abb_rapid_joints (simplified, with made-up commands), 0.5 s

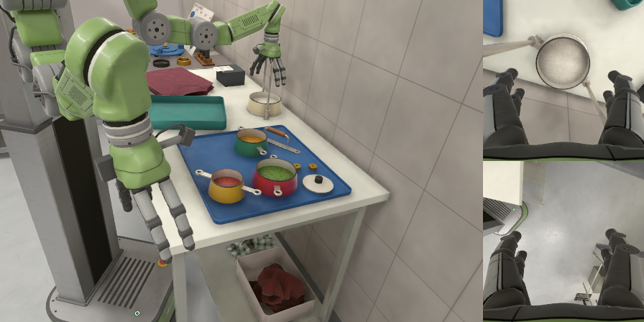R joints 41 -16 89 48 122 154 119, 425 -457 229, 14 1 -99, 74 -66 10, 126, tips 18 -74 147, 18 74 147, -18 74 147, -18 -74 147. L joints 42 19 49 40 129 136 48, 473 552 144, 0 1 -100, -78 62 0, 126, tips 18 76 144, 18 -78 144, -18 -76 145, -18 78 144. Torso joints 792. Base. Camera 615 -825 602, -14 83 -53, 98 20 6
T_ROB_R: MoveAbsJ [40.6,-16.3,89.1,48.4,121.5,153.8,119.0], v10, fine, tool0;
T_ROB_R: g_MoveTo 126.1;
T_ROB_R: Set_thumb [18.4,-73.8,146.7];
T_ROB_R: Set_index [18.4,73.6,146.7];
T_ROB_R: Set_middle [-18.4,73.6,146.7];
T_ROB_R: Set_ring [-18.4,-73.6,146.7];
T_ROB_L: MoveAbsJ [42.1,19.0,48.8,39.8,128.5,136.4,48.2], v10, fine, tool0;
T_ROB_L: g_MoveTo 126.1;
T_ROB_L: Set_thumb [18.3,76.5,144.3];
T_ROB_L: Set_index [18.4,-78.0,144.0];
T_ROB_L: Set_middle [-18.4,-75.5,145.1];
T_ROB_L: Set_ring [-18.4,78.2,143.8];
Set_torso [792.3];
Set_base [0.0,0.0,0.0];

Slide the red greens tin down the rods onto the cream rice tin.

T_ROB_R: MoveAbsJ [40.6,-16.3,89.1,48.3,121.6,153.8,119.0], v10, fine, tool0;
T_ROB_L: MoveAbsJ [41.2,24.9,68.0,23.6,112.5,156.5,33.1], v300, fine, tool0;
T_ROB_L: Set_thumb [18.3,79.3,143.4];
T_ROB_L: Set_index [18.4,-79.4,143.4];
T_ROB_L: Set_middle [-18.4,-78.9,143.4];
T_ROB_L: Set_ring [-18.4,79.3,143.6];
Set_base [-0.2,-0.1,0.0];
